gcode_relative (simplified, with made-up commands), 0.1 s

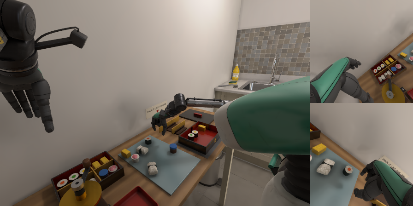R 640 -147 80, 9 1 -100, 99 10 9, 27, tips 15 17 125, 15 76 126, 6 43 74, -10 40 66, -21 39 59. L 541 301 348, 1 0 -100, -100 0 -1, 96, tips 15 12 123, 21 -106 124, 4 -106 125, -13 -107 122, -28 -104 102. Camera 130 309 488, 71 -61 -34, -66 -75 -5

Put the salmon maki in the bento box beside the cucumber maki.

T1 G91 G1 X8.7 Y12.2 Z-4.4 A-0.1 B1.5 C0.0 S27.0
